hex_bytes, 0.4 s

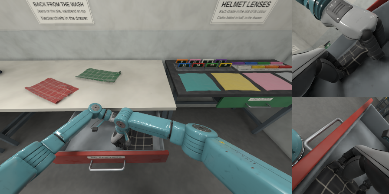R -112 568 238, 37 93 -1, -93 37 0, 0, tips 16 42 122, 22 56 124, 4 57 124. L -111 568 342, 38 93 0, -93 38 0, 0, tips 14 -43 123, 17 -56 125, 4 -54 123. Base. Head 0 42. Camera 1275, 0 67 74, 100 0 0

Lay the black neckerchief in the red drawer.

7F98237B8800800800DA37DB63C8AA80D92586B7FB8B28387F88237B8800800800E167D39CB8B38156CE8727FD74B83A800800800800800
